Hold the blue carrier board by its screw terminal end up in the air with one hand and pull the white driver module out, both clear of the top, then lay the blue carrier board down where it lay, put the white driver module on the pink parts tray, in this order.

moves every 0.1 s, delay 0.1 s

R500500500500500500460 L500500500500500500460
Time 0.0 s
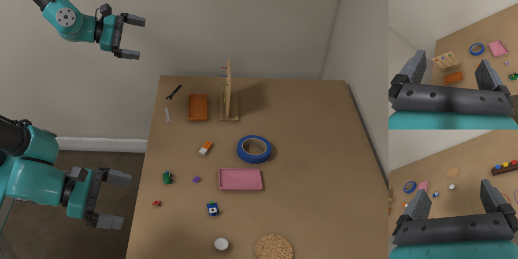C541 R465685398596528500496514401094 L462659527598520501489557419094

R500502503499500499460 L503504494500505503460
R500504507498501498460 L508511485499512508460
R500507511497501498460 L514519477499516512460
R500509514496501499460 L518526469500517514460
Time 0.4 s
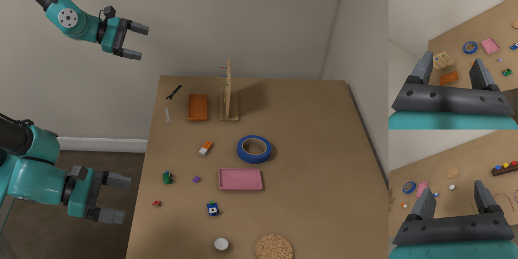C541 R465687401597525498495510401060 L467665519593533483467554422057

R501512519496500500462 L522531464502516515460
R500513522496498500500 L522531464503514514466
R501516523496498500500 L523531463503513513500
R501516524496498500500 L522531464503512512500
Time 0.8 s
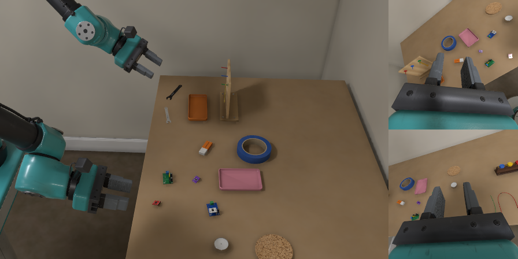C541 R465693409597525498496505400028 L476677505581550468444548432026

R502516525496497500500 L523532464503511511500
R501515525496497500500 L522531464504510511500
R502515524496498500500 L522531465505509510500
R503515525496498500500 L522532465505508510500
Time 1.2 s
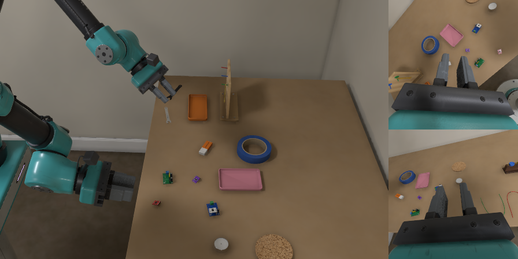C541 R465699420597525500500499400026 L486691490565564460427540445019

R503515525497498500500 L522533465505507509500
R504516524497498499500 L522532466506507509500
R504516523496498499500 L522532467507507508500
R505515523496499499500 L522533467508506508500
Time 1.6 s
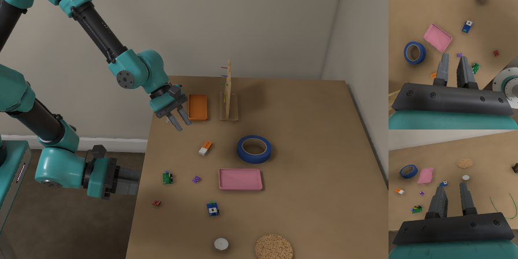C541 R466706431597524501503493400026 L496705475551576460416533457019

R506514522496500498500 L522534468508505507500
R507513520497500497500 L522534469508505507500
R508512517497500497500 L521535469509505507500
R508510515497501497500 L520535470511504506500
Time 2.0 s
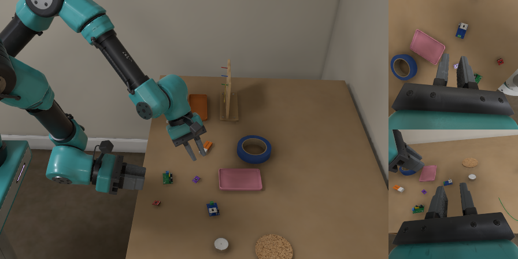C541 R469712440598520500502488401026 L506720462538586467410528467019

R509509512498502496500 L519535474513503506500
R510506508498503496500 L517533477513502505500
R510504504499503496500 L513530484514501505500
R509503502499503496500 L508527491515500504500
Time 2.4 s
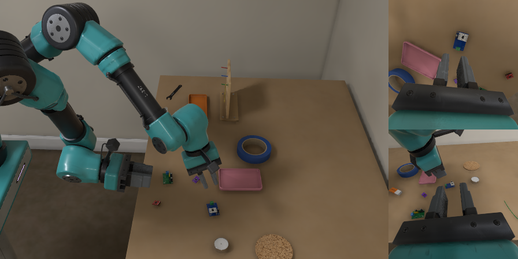C541 R474715444599514495497485401026 L514736452528595487406524477019

R506501500 L504518495511499503500
R502500500500501499500 L502507498505499501500
hold
R500500500 L500500501
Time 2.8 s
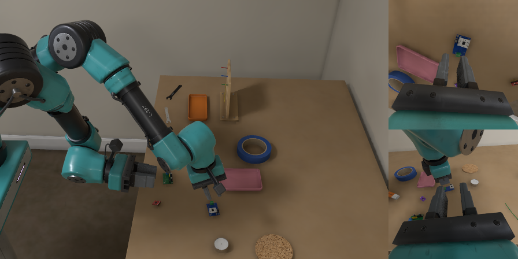C541 R475715444599512493495485401026 L515739451526596494406524477019

hold
L499505503500501504500
L498511506500501511500
L498517508499501514500
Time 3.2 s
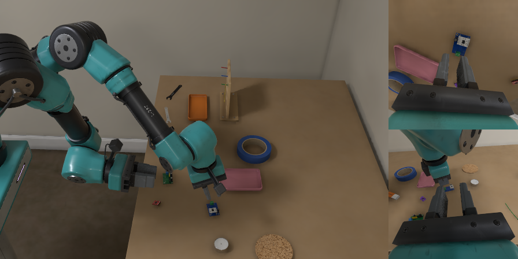C541 R475715444599512493495485401026 L514742452519598494404517478019

L498520507498502514500
L498520505498502511500
L499517502498501507500
L500513501
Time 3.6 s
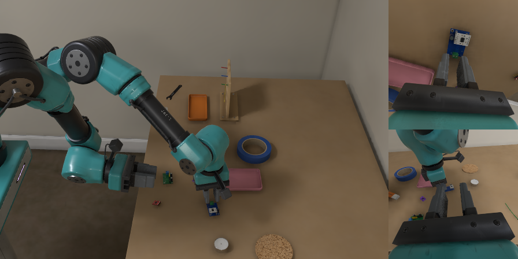C541 R475715444599512493495485401026 L513750454503599490402501480019

L500510500
L500505500
hold
hold
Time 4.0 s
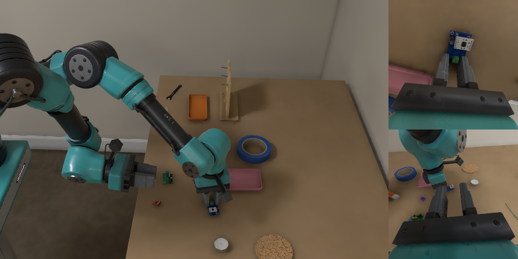C541 R475715444599512493495485401026 L514752455502599490402500480019

L500503500500500500481
hold
hold
hold
L499500500
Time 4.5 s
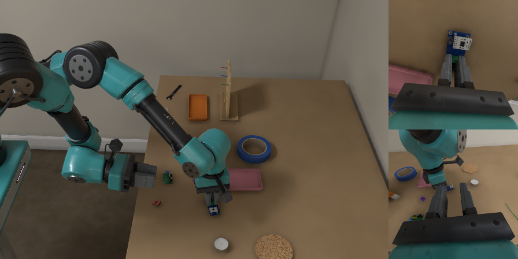C541 R475715444599512493495485401026 L514752455502599490402500480009

L498488500499501500500
R502500500 L495473499499502501500
R511501499499499501500 L488460498499506502500
R521503498 L481456497498510503500
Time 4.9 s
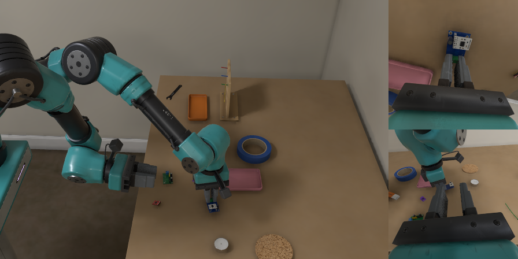C541 R476715444599512494496485401026 L512745454501599489401499483009

R525503497500500500500 L478459496497510504500
R526503498 L478466497497511506500
R522502498 L480476497497511507500
R516502499 L485484497497510506500
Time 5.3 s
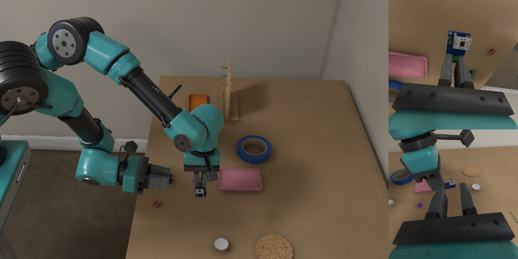C541 R487717443599512494496484401026 L503728453493599485400493499009

R508501499500501499500 L492492498498506504500
hold
R500500500500500500500
hold
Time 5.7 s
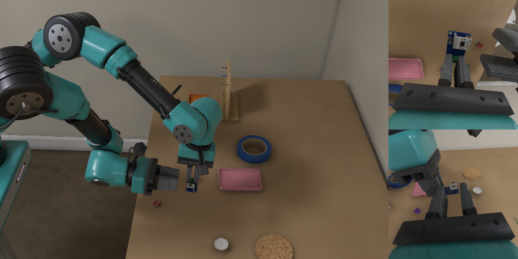C541 R490717443599512493495484401026 L500725452487598483401488507009

R501500500501499500496
R506502500501498500500
R510504499501498500500
R513503499
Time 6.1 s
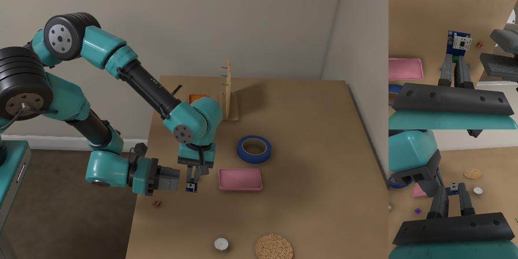C541 R492718443599512495497486401022 L500725452487598483401488506009

R514502499
R513502499
R512502499
R509501499
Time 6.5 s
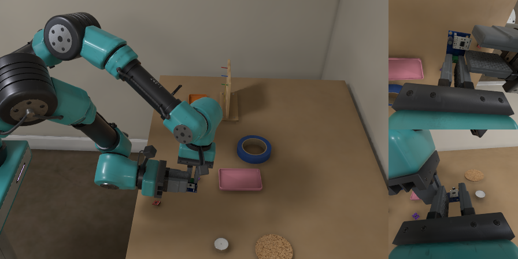C541 R497719442599512496497486401022 L500725452487598483401488506009

R506500499
R503500500
hold
hold
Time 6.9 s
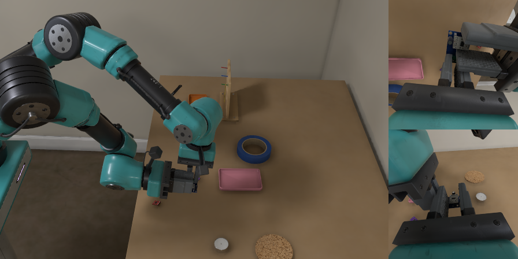C541 R500719442599512496497486401022 L500725452487598483401488506009

R500500500501500500478
hold
hold
hold
hold
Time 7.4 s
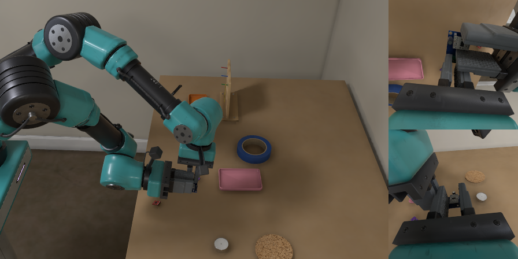C541 R500719442599512496497487401022 L500725452487598483401488506009

hold
hold
R500499500499500500500
R500497500497499501500
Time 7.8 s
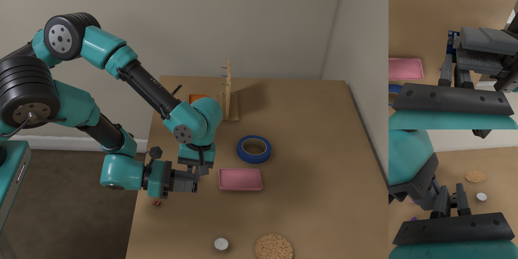C541 R500719442599512496497486401015 L500725452487598483401488506009

R501495501497499501500
R501494501498500500500
R501493501498500499500
R501493501
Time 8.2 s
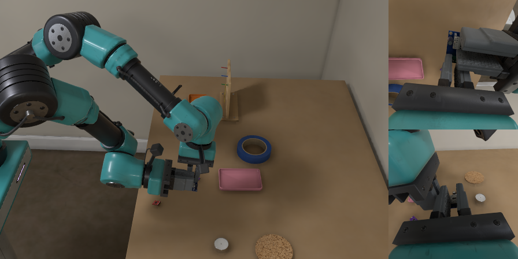C541 R500717443599513496498482402015 L500724452487598482401488506009

R500494501
hold
hold
hold
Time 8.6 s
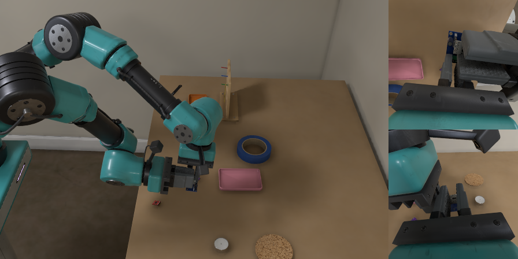C541 R500716443599512496498482402015 L500725452487598483401488506009

hold
hold
R490499500 L512501500
R480498501 L524505499500499499500
R475497502 L529517501502492495500
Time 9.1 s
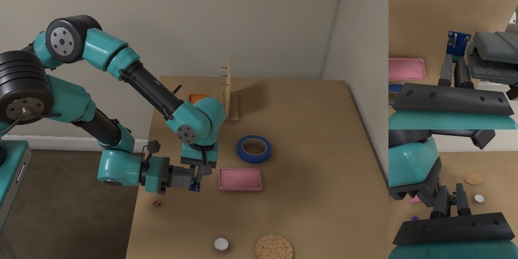C541 R495715443599512496498482402015 L505726452487598483401488506009

R474497502 L527528503504485491500
R477497502 L519537504504484492500
R483498501 L510542504504487494500
R491499500 L504538504502492496500
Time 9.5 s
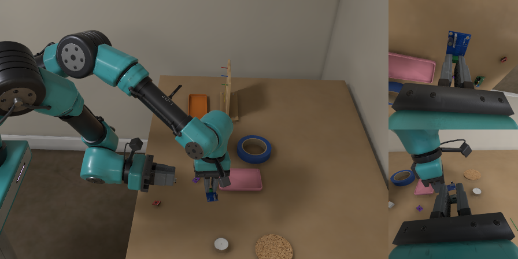C541 R486714443599512496498482402015 L513741454500599488401498485009

L501532503501495498500
L501523501
L500517500
L500508500
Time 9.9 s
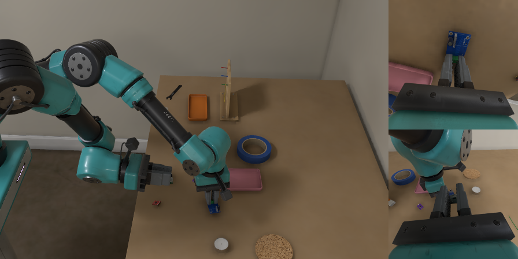C541 R485714443599512496498482402015 L513752454502599489402500480009

L500502500500500500511
hold
hold
hold
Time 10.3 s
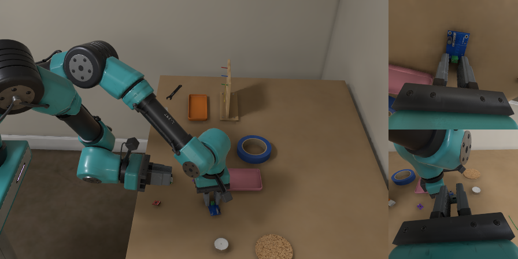C541 R485714443599512496498482402015 L514752455503599490402500481020

hold
hold
L498489503
L497477509
L497466520499501499500
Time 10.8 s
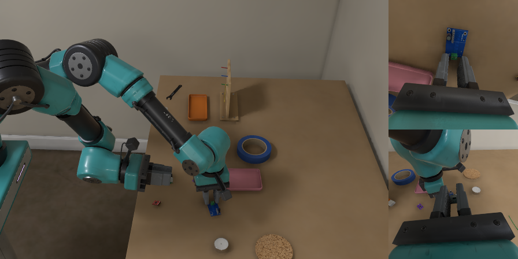C541 R485714443599512496498482402015 L513746457503599489402501481020

R502501501500500501500 L495465529498502498500
R509504505499502507500 L494466537498502497500
R519508510498505513500 L493470541498501498500
R529511517499505513500 L493473544498500498500
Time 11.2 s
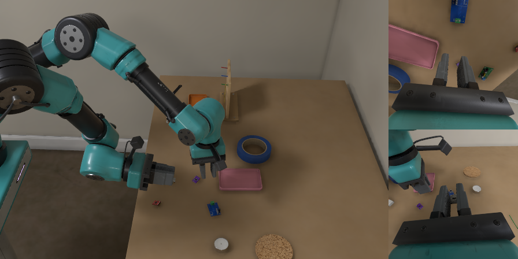C541 R489716446597521492496480402015 L510733471506599486402504483020

R537514522502503511500 L492476545499499497500
R542516524504502509500 L492477546499499497500
R543516524504501508500 L493478546499499497500
R543518525505500507500 L492480548499498497500
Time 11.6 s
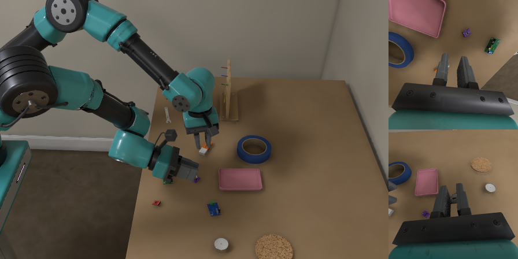C541 R507723456593536489495483402015 L506723491511598485402508481020

R542519525506500506500 L492482547499498497500
R542521524507499505500 L492482548499498496500
R541523523508498505500 L492483548499498496500
R537525522508497505500 L493485544499498496500
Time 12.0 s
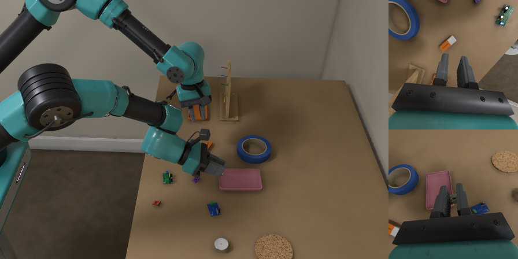C541 R525732467589545493496492400015 L502715512517597484403514478020

R534527520507496505500 L494488540500499496500
R527527515505497503500 L495489533500501495500
R519525511503498501500 L496492525500503495500
R511521506 L498496514500502497500
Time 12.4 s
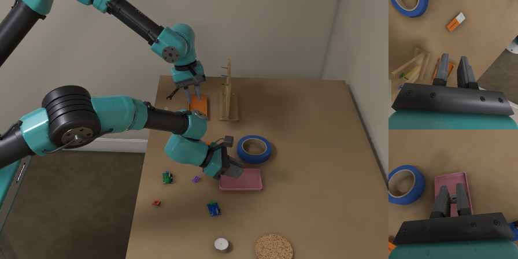C541 R537744476587550501501500400015 L499710528525595483404521479020

R505516502
R501510500
hold
hold
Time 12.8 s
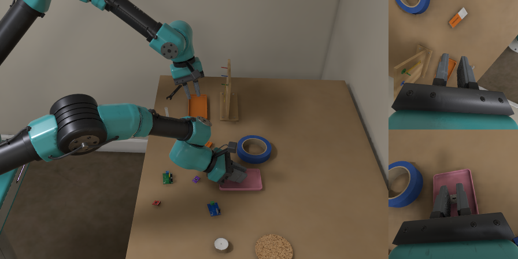C541 R537747476587550501501500400015 L499710528525595483404521479020

hold
R500500500500500501513
hold
hold
hold
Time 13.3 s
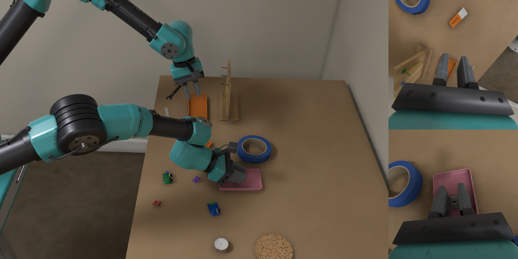C541 R537747476586550501501500400028 L499710528525595483404521479020

R500498500
R498489500500499499500
R496477501500499498500
R491465501500499498500
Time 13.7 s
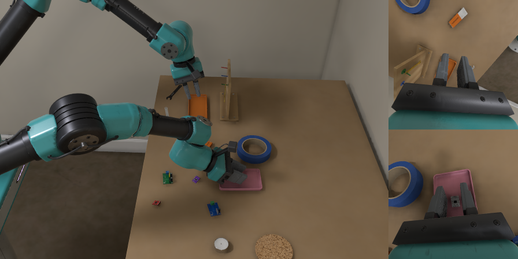C541 R537744476587550502502500400028 L499710528525595483404521479020

R487460500500498499500
R484460500500497499500
R483465501
R485472501500498500500
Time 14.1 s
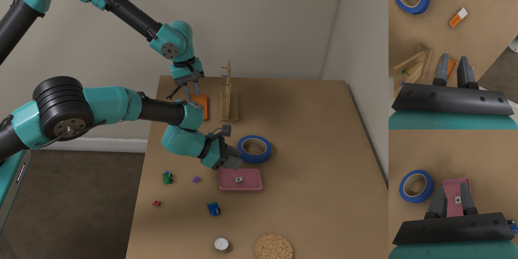C541 R531728476588548504505500400028 L499710528525595483404521479020

R488479501500498500500
R493488500
hold
hold
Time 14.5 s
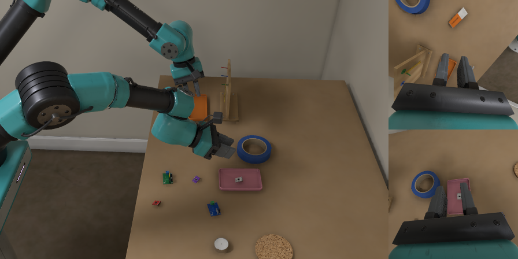C541 R527720476588547506507500400028 L499710528525595483404521479020

hold
hold
hold
hold
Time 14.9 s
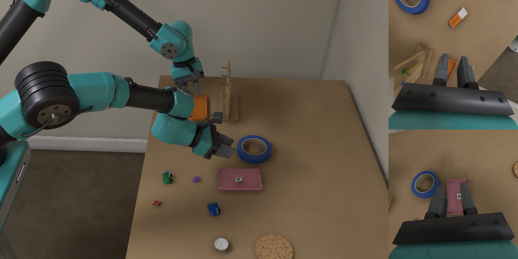C541 R527720476588548506507500400028 L499710528525595483404521479020

hold
hold
hold
hold
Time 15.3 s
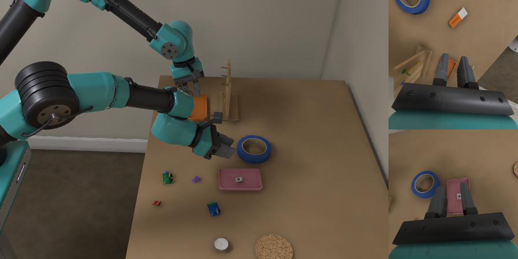C541 R527720476588548506507500400028 L499710528525595483404521479020

done
